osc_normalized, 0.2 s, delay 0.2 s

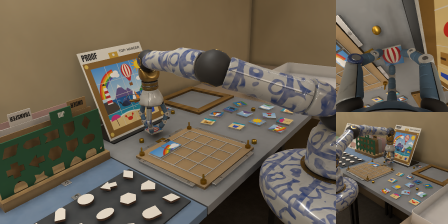R 638 165 859, 0 0 -100, 64 -77 0, 45, tips 0 -31 147, 26 15 147, -26 15 147. Base. Camera -178 769 1321, 71 -59 -37, -66 -75 -6

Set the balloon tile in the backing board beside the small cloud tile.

[-0.145, -0.035, 0.013, 0.001, -0.005, 0.567, 0.58, 0.000, 0.000, 0.000, 0.000, 0.000, 0.000, 0.000, 0.000, 0.000, 0.000, 0.000, 0.000]
